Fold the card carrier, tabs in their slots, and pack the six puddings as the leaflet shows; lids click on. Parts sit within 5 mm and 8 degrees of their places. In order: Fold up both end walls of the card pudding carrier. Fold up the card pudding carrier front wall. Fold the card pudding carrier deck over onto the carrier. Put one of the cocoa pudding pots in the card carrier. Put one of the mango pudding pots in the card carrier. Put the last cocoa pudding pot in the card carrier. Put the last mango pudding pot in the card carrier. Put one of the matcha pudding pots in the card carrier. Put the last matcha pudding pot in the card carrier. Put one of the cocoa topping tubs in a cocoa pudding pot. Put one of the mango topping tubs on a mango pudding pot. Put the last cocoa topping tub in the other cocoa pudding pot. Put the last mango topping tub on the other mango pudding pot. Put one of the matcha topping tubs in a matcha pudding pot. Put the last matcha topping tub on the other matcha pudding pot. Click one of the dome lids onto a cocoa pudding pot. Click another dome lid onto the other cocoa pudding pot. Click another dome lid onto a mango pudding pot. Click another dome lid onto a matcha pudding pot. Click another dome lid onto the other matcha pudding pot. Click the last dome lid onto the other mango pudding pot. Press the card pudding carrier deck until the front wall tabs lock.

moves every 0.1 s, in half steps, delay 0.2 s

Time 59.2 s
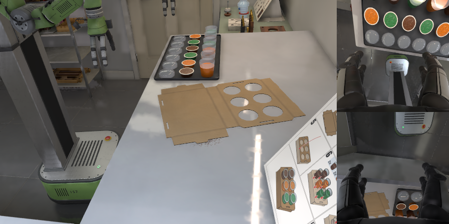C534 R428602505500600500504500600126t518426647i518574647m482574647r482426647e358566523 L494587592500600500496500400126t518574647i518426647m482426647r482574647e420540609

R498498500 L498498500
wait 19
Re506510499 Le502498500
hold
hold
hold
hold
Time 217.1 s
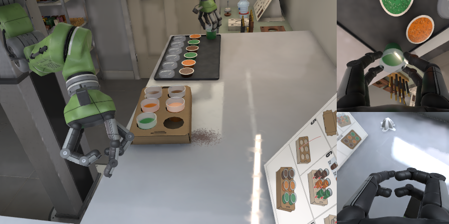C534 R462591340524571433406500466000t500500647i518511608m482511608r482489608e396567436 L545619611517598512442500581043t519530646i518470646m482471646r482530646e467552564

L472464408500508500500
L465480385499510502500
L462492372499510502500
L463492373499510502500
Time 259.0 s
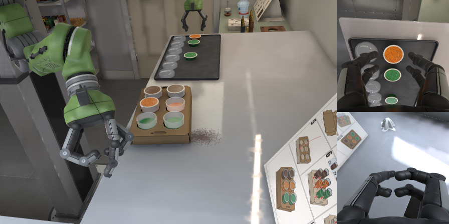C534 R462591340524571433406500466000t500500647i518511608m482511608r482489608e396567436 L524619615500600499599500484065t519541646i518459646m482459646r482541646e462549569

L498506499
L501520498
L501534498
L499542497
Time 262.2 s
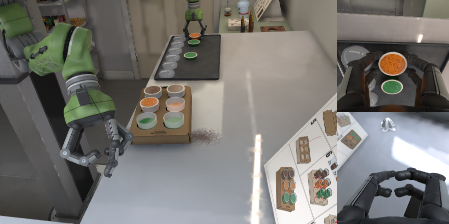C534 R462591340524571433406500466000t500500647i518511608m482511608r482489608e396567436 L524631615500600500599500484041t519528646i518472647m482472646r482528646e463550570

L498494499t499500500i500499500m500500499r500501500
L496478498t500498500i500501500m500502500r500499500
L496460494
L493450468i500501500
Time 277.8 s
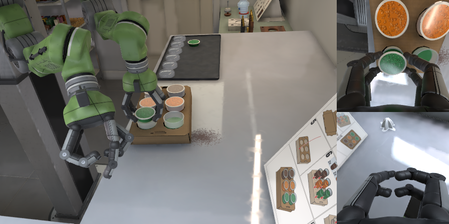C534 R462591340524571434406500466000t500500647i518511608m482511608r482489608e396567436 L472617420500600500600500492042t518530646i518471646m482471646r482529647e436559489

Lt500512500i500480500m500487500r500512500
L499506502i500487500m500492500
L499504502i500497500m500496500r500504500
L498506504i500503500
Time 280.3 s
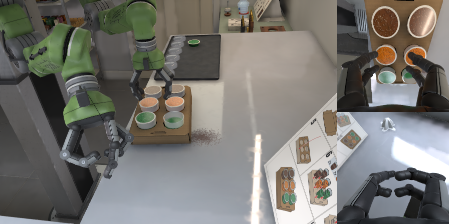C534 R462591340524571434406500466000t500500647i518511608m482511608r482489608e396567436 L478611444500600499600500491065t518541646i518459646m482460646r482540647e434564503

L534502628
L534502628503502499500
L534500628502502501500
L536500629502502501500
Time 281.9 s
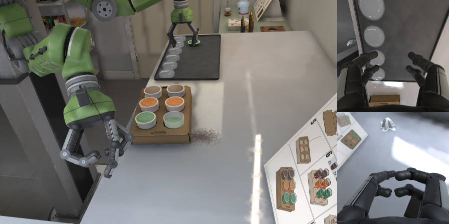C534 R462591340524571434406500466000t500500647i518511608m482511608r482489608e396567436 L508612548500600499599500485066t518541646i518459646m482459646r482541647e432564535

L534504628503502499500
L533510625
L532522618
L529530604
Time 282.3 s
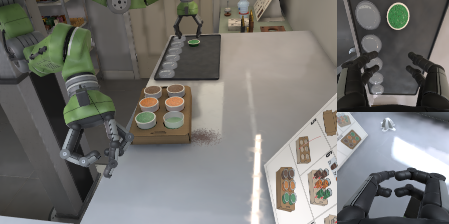C534 R462591340524571434406500466000t500500647i518511608m482511608r482489608e396567436 L515612574500600499599500484066t518541646i518459646m482459646r482541647e443561544

L520528577
L512522552
L504510524
L501502507
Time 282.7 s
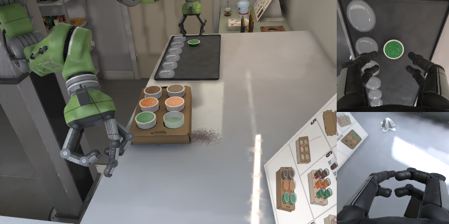C534 R462591340524571433406500466000t500500647i518511608m482511608r482489608e396567436 L520618593499600499599500484066t518541646i518459646m482459646r482541647e452557555

hold
hold
hold
hold
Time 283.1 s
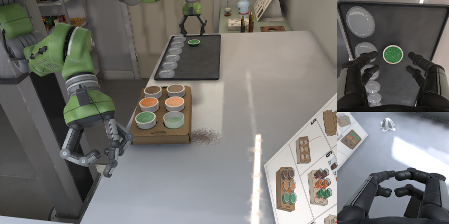C534 R462591340524571433406500466000t500500647i518511608m482511608r482489608e396567436 L521619595500600500599500484066t518541646i518459646m482459646r482541647e454557556

hold
L497500497
hold
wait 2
L498512499
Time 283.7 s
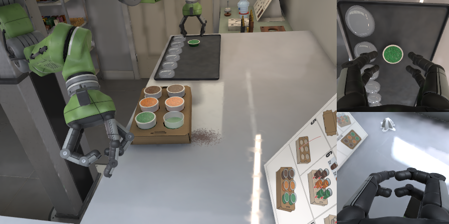C534 R462591340524571433406500466000t500500647i518511608m482511608r482489608e396567436 L521620594500600500599500484066t518541646i518459646m482459646r482541647e453557556

L500528500
L497540501
L498542499
L498538499
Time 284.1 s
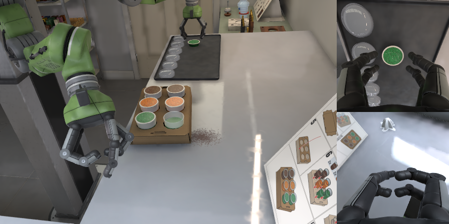C534 R462591340524571433406500466000t500500647i518511608m482511608r482489608e396567436 L521623594500600500599500484066t518541646i518459646m482459646r482541647e454558556

L498530499
hold
L498504499
hold
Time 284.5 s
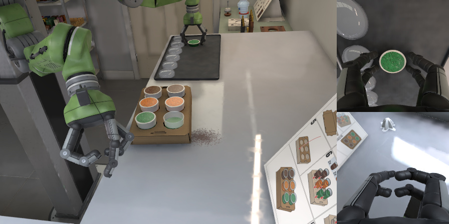C534 R462591340524571433406500466000t500500647i518511608m482511608r482489608e396567436 L521631594500600500599500484066t518541646i518459646m482459646r482541647e454559556

Lt500497500i500503500m500503500r500497500
Lt500492500i500509500m500508500r500492500
Lt500498500i500502500m500502500r500498500
Lt500495499i500508499m500508499r500492499
Lt500497500i500503500m500503500r500497500
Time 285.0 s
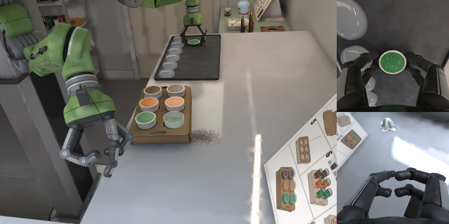C534 R462591340524571433406500466000t500500647i518511608m482511608r482489608e396567436 L521631594500600500599500484060t518538646i518462646m482462646r482538647e454559556

Lt500495500i500505500m500505500r500495500
Lt500496501i500503501m500504501r500497501
Lt500498500i500503500m500504500r500496500
Lt500494499i500510498m500510498r500490498
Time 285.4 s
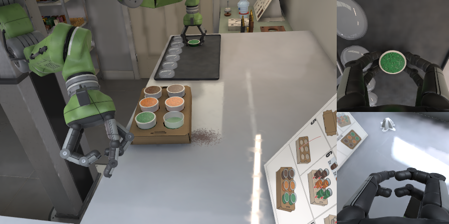C534 R462591340524571433406500466000t500500647i518511608m482511608r482489608e396567436 L521631594500600500599500484050t518533646i518467646m482467646r482533646e454559556

Lt500490497i500515496m500515496r500484496
Lt500491498
Lt500497499i500505499m500506498r500494498
Lt500500501i500501500m500503499r500497499
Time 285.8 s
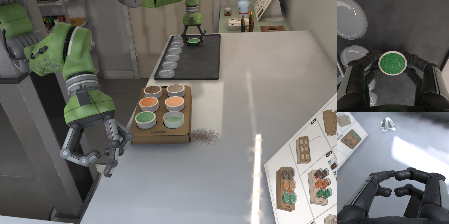C534 R462591340524571433406500466000t500500647i518511608m482511608r482489608e396567436 L521631594500600500599500484038t518528646i518474645m482474645r482526646e454559556

Lt500502501i500499501m500501500r500499500
Lt500502501i500498501m500499501r500501501
L498496499t500502500i500497501m500497501r500503501
L496480498t500502500i500497501
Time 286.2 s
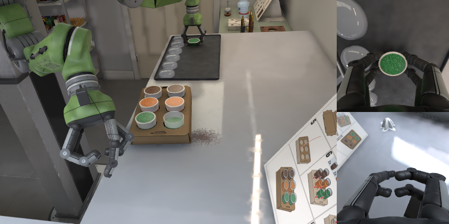C534 R462591340524571433406500466000t500500647i518511608m482511608r482489608e396567436 L521631594500600500599500484039t518529646i518474645m482474645r482526645e454559556

L495464491t500498500i500501500m500501500r500499500
L492456461t500498500i500501500m500501500r500499500
L486460425t500497500i500503500m500503500r500498500
L480470394r500498500
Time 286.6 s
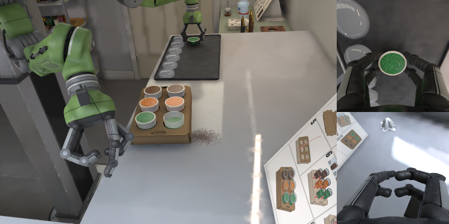C534 R462591340524571433406500466000t500500647i518511608m482511608r482489608e396567436 L521628594501600500599499484043t518530646i518471646m482471646r482528646e453559556

L478480375499498502500t500499500m500502500
L475488368i500501500r500499500
L477490368m500501500
L477490368
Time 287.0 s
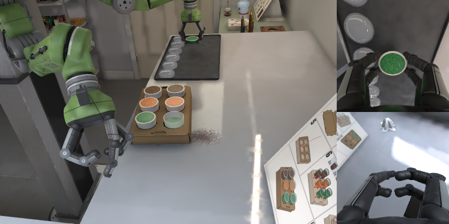C534 R462591340524571433406500466000t500500647i518511608m482511608r482489608e396567436 L517621574501600500599499484040t518529646i518472647m482472646r482527646e445563546

L477488368499498502500
L477488368m500501500
L476490370497498501500r500501500
L477490368
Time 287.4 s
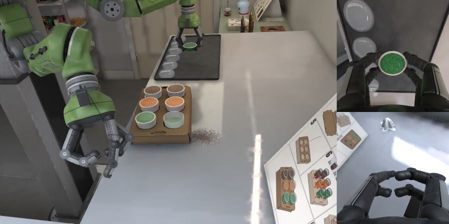C534 R462591340524571433406500466000t500500647i518511608m482511608r482489608e396567436 L513619547500600501599500485041t518529647i518472647m482472647r482527646e437565536

L476488370
L477488368498498499500r500499500
L477488368r500499500
L477488368i500500499
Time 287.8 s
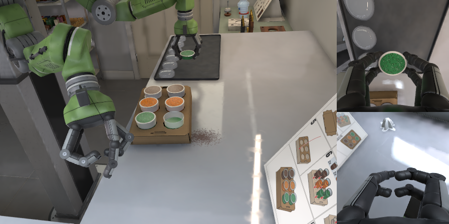C534 R462591340524571433406500466000t500500647i518511608m482511608r482489608e396567436 L509617520500600501599500486041t518529647i518472647m482472647r482528646e433566530

L477488368497498501500
L476490370
L476488370
L477490368
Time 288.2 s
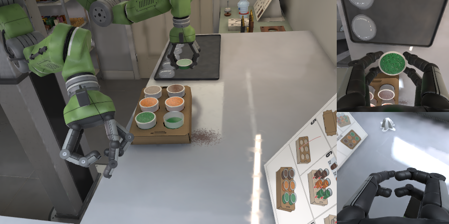C534 R462591340524571433406500466000t500500647i518511608m482511608r482489608e396567436 L504614493501600501599500487041t518529647i518472646m482472647r482527646e435566523

L477492368497498501500
L477494368
L476496370498498499500
L476498370498498499500
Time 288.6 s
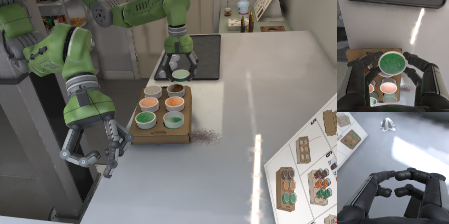C534 R462591340524571433406500466000t500500647i518511608m482511608r482489608e396567436 L500613469500600501599500488041t518529647i518472646m482472647r482527646e440564512

L476498370498496499500
L477496373
L478496380
L483496408496498500500
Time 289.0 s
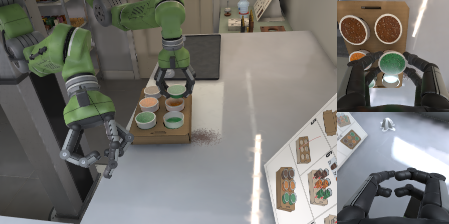C534 R462591340524571433406500466000t500500647i518511608m482511608r482489608e396567436 L495613439500600502599500490041t518529647i518472646m482472647r482527646e445558496

L487496441
L493498473
hold
hold
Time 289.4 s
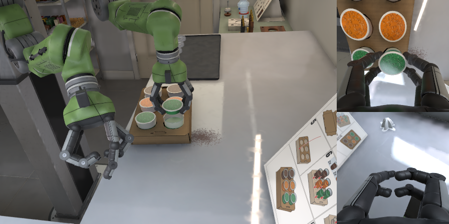C534 R462592339524571434406500466000t500500647i518511608m482511608r482489608e396567436 L492612419500600501600500491041t518529647i518472646m482472647r482527646e448550483

Lt501500500
Lt501500500
Lt499500500
L498500504t499500500
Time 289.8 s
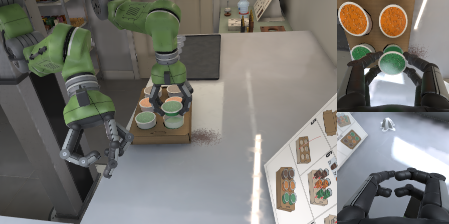C534 R462591340524571433406500466000t500500647i518511608m482511608r482489608e396567436 L492612418500600500600500491041t519529647i518472646m482472647r482527646e448549482

hold
hold
hold
L500508504
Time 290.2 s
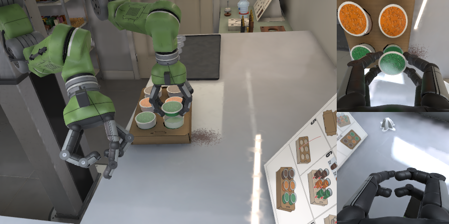C534 R462592339524571434406500466000t500500647i518511608m482511608r482489608e396567436 L492612418500600500600500491041t518529647i518472646m482472647r482527646e448549482

L501518503
L501522503m500501500
L499518502t500501500i500499500m500499500r500501500
L498512504t500502500i500498500m500498500r500502500
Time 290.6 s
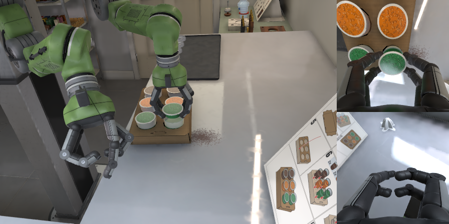C534 R462591340524571434406500466000t500500647i518511608m482511608r482489608e396567436 L492615418500600500600500491041t518529647i518472646m482472647r482527646e448550482

Lt500501500i500499500m500499500r500501500
L498502504t500501500i500499500m500499500r500501500
L498504504t500504500i500496500m500495500r500504500
L499506502t500509500i500490500m500487500r500511500
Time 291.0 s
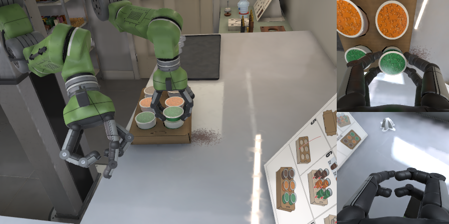C534 R462591340524571434406500466000t500500647i518511608m482511608r482489608e396567436 L492617418500600500600500491044t518531647i518471646m482472646r482529646e448550482

L498508504t500513500i500485500m500479500r500515500
L498510504i500488501m500479500
L496510505m500486500
L497504501m500499500
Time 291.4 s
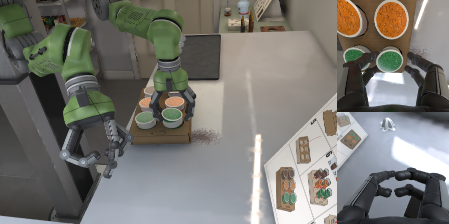C534 R462592340524571434406500466000t500500647i518511608m482511608r482489608e396567436 L493618419499600500600500491065t518541647i518460646m482458646r482539647e449550482

Lm500505501
L498500504r500501500
hold
Lm500502500
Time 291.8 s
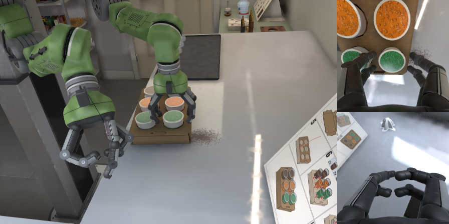C534 R462591340524571434406500466000t500500647i518511608m482511608r482489608e396567436 L492619418500600500600500491072t518544647i518456647m482453646r482544646e449550482

hold
L499496502
L497480501
L498464505r500499500
L495460520t500496500i500506500m500506500r500494500
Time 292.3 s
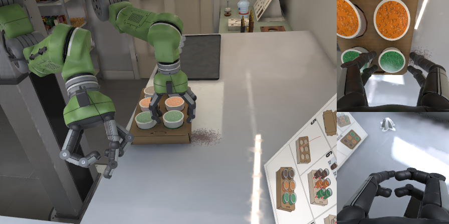C534 R462592339524571434406500466000t500500647i518511608m482511608r482489608e396567436 L493619419500600500600500491072t518544647i518456647m482455647r482544646e449550482

L497468540t500499500i500501500m500502500r500499500
L494482576500502500500t500495500i500507500m500507500r500493500
L493492607502504501500t500501500i500498500m500498500r500502500
L490500627502504501500i500498500m500498500
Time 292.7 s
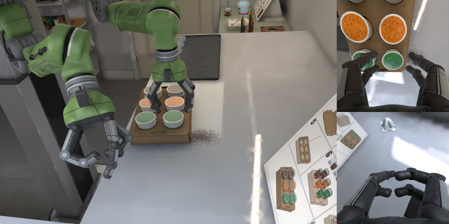C534 R462592339524571434406500466000t500500647i518511608m482511608r482489608e396567436 L492613422500600499600500491068t518542647i518459647m482459647r482541647e447552486

L490500632502504501500
L489502634
L490500632502504501500
L491502630
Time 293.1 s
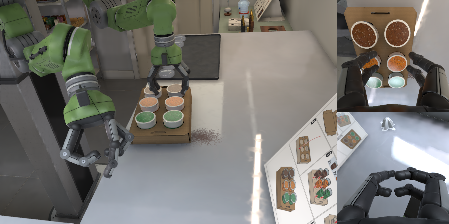C534 R462591340524571434406500466000t500500647i518511608m482511608r482489608e396567436 L491612446501600499599499489069t518543647i518457647m482458647r482542647e440562503

L491502630504504502500
L490502632504504502500
L492502633
L490506632502504501500
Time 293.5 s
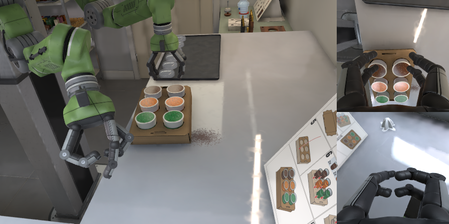C534 R462591340524571434406500466000t500500647i518511608m482511608r482489608e396567436 L489611476500600499599500486070t518543647i518457647m482457647r482543647e430567520

L490514627
L492526619
L493534607
L494532581
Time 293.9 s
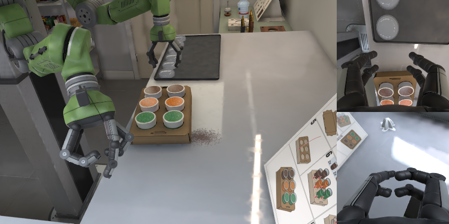C534 R462591340524571434406500466000t500500647i518511608m482511608r482489608e396567436 L487613502500600499599500484070t518543647i518457647m482457647r482543647e419568531

L495524555
L496512527
L498504510
hold
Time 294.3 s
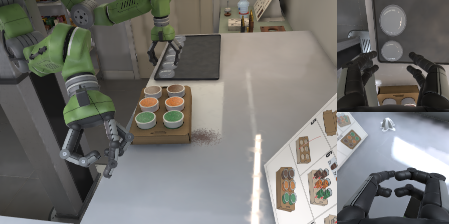C534 R462591340524571433406500466000t500500647i518511608m482511608r482489608e396567436 L486619517500600499599500484070t518543647i518457647m482457647r482543646e412569533

hold
Re500502500 L497516501e496496500
L497532501
L497544501
L502544501
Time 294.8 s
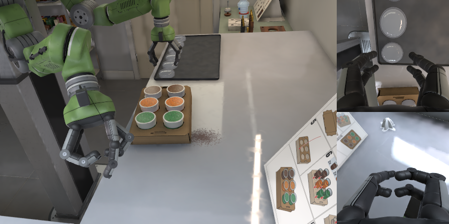C534 R462591340524571433406500466000t500500647i518511608m482511608r482489608e396567436 L486619517500600500599500484070t518543647i518457647m482457647r482543646e412569533

L506536501
L513522500
L513514500
L509512500
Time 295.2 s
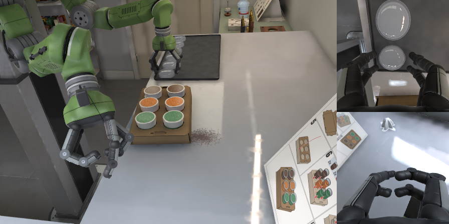C534 R462591340524571433406500466000t500500647i518511608m482511608r482489608e396567435 L487629517499600500599500484070t518543647i518457647m482457647r482543646e412570533

L503508499
hold
hold
Lt500497500i500503500m500503500r500497500
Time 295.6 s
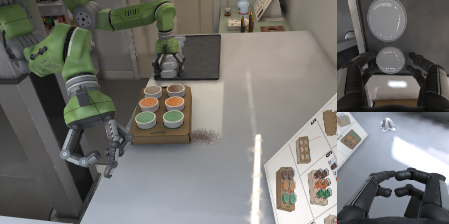C534 R462591340524571433406500466000t500500647i518511608m482511608r482489608e396567435 L489632517500600500599500484070t518543647i518457647m482457647r482543646e414571533

Lt500495500i500508500m500505500r500495500
Li500510500r500495500
Lt500495500i500505500m500505500r500495500
Lt500495500i500505500m500505500r500495500
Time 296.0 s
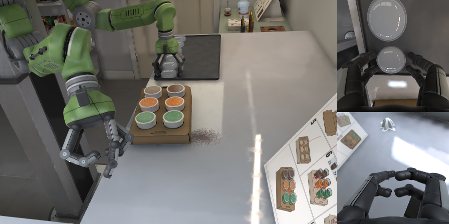C534 R462591340524571433406500466000t500500647i518511608m482511608r482489608e396567435 L489632517500600500599500484067t518541647i518458647m482459647r482541647e414571533

Lt500495500m500505500r500495500
Li500508499m500506499r500494499
Lt500493498i500515497m500513498r500488498
Lt500489498i500520496m500518497r500483497
Li500517497m500516497
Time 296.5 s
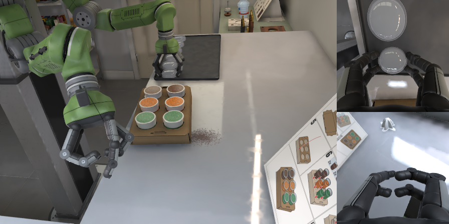C534 R462591340524571433406500466000t500500647i518511608m482511608r482489608e396567435 L489632517500600500599500484056t518535647i518463647m482463647r482536647e414571533

Li500515497r500484497
Lt500491498i500513497m500512497r500486497
L497500501t500495499i500509498m500508499r500491498
Lt500497499i500505499m500504499r500495499
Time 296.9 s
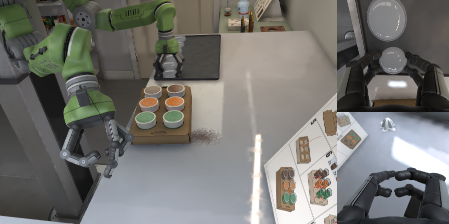C534 R462591340524571433406500466000t500500647i518511608m482511608r482489608e396567435 L489632517500600500599500484049t518534646i518468646m482468646r482533646e414571533

L499502502t500499500i500503500m500501500r500498500
L499504502t500501500i500501500m500499500r500499500
Li500500501m500499500r500501500
Lt500499500i500501500
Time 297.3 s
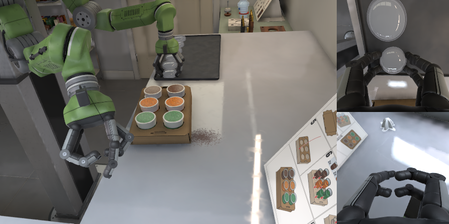C534 R462591340524571433406500466000t500500647i518511608m482511608r482489608e396567435 L489632517500600500599500484050t518534646i518468646m482467646r482533646e414571533

Lt500496499i500505499m500504499r500496499
L497502501t500492498i500510498m500510498r500489498
L497498501t500491498i500512498m500512498r500487498
L497490501r500488498
L497480501t500493499i500510498m500509498r500490498
L497468501t500496499i500507499m500506499r500493499
L499466502t500498500i500504500m500503500r500496500
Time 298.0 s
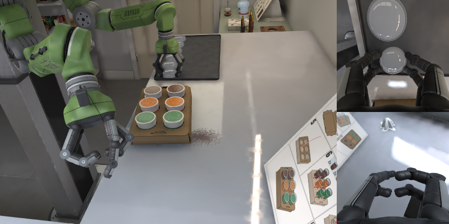C534 R462591340524571433406500466000t500500647i518511608m482511608r482489608e396567435 L489631517500600500599500484049t518533646i518468646m482468646r482532646e414571533

L499476502t500499500i500502500m500501500r500498500
Lt500500501i500501500m500500501r500499500
Lt500499500
Lt500498500i500503500m500502500r500497500
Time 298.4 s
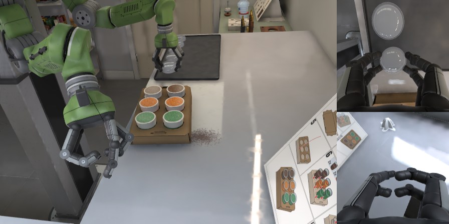C534 R462591340524571433406500466000t500500647i518511608m482511608r482489608e396567435 L489626517500600500599500484050t518534646i518468646m482468646r482533646e414570533

L498496499t500497499i500505499m500504499r500496499
L498484499
L497468497
L491452476
